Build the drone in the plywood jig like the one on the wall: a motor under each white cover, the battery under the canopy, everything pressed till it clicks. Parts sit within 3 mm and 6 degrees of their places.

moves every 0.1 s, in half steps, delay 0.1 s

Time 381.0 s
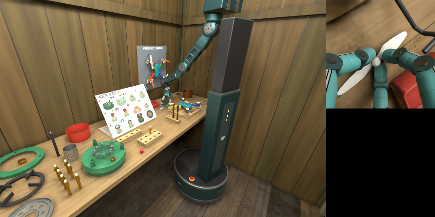C523 R505638581470587460405475516012t500483652i509505653m486508653e548544576

Ri496497500
Ri499499499m502499499
Rt500504499i496498497m506496497
Rt500503499
Rt500503499m504498498
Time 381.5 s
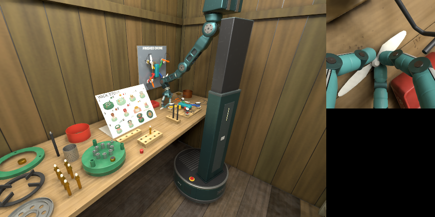C523 R505638581470587460405475516007t500484652i505503651m487507652e548544576

Ri498499499
Rt500503499
Rm504497498
hold
R500490500501500502500t500504498
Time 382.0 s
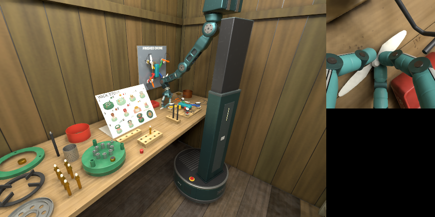C523 R505638581470587460405475516007t500484652i505503651m487507652e548544576

R500478500501498504500
R497466500503494510500i497498498m505497498
R494452499507488515500
R487438497512472521500
R479432497516458528500t500504498i496498498m506496497
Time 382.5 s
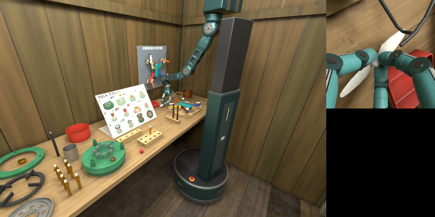C523 R503627581465585461407464504007t500485652i505503651m487507652e559552568

R473438496519450526500
R472446495519446520500
R474456493520444512500
R475464492519442505500
R481472490519442497500
